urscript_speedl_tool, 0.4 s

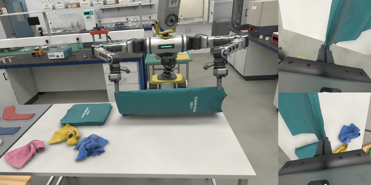R -187 536 1182, -2 97 -24, -9 -24 -97, 3. L 443 536 1122, -2 97 -24, 9 24 97, 4. Base. Camera 1571, -4 42 91, 100 8 0

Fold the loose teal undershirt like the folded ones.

speedl(in_tool([-0.001, 0.072, 0.079, 0.05, -0.01, 0.00]), a=5) # right
rq_move(253) # right
speedl(in_tool([0.000, -0.071, 0.079, -0.07, 0.00, 0.00]), a=5) # left
rq_move(254) # left
set_base([0.000, 0.000, 0.000])
